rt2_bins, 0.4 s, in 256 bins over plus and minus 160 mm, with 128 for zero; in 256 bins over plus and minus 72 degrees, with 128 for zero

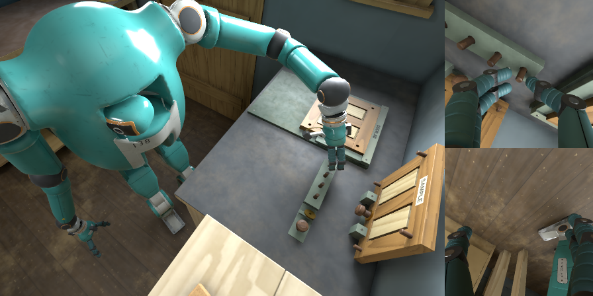R -34 -403 358, 23 4 -97, -78 61 -16, 126, tips 0 -75 146, 12 74 147, -12 74 147. L 559 348 891, 45 -6 -89, -49 82 -30, 18, tips 0 18 145, 12 -17 147, -12 -17 147. Base. Camera 540 -124 1461, -39 39 -83, 72 70 -1

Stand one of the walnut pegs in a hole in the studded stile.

0 128 128 128 128 128 128 0 128 128 128 128 128 128 128 128 128 128 128 128 128 128 128 224 128 124 128 128 132 129 128 128 128 128 128 128
